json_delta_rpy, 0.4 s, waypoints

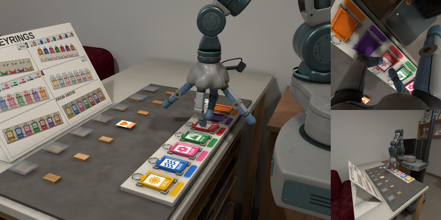R 380 -57 895, 0 0 -100, 0 100 0, 26, tips 0 -23 158, 124 0 138, 0 23 158, -124 0 138. Camera 106 743 1276, 41 -82 -39, -89 -45 0

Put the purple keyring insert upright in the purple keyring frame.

{"arm": {"position": {"x": 26.5, "y": -61.2, "z": 26.2}, "rotation": {"roll": 0.0, "pitch": -0.1, "yaw": 3.4}, "thumb": {"thumb_x": 0.0, "thumb_y": 1.0, "thumb_z": 0.0}, "index": {"index_x": 0.7, "index_y": 0.0, "index_z": -0.1}, "middle": {"middle_x": 0.0, "middle_y": -0.7, "middle_z": 0.1}, "ring": {"ring_x": -0.7, "ring_y": 0.0, "ring_z": -0.1}}}
